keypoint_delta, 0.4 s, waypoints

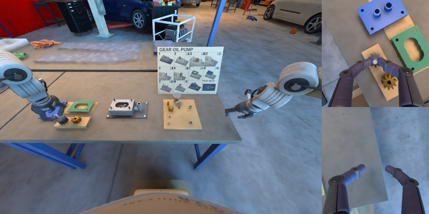R 392 460 347, 9 94 34, 97 0 -25, 44, tips 0 -31 146, 0 30 147. L -528 439 332, -34 93 17, 44 0 90, 8, tips 0 12 145, 0 -13 145. Base. Head 0 48. Camera 517, 0 75 67, 100 0 0

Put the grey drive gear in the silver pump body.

R500500500496500501504500499t500500499i500500500 L500496500495500493503500508t500485494i500520491 B500500500
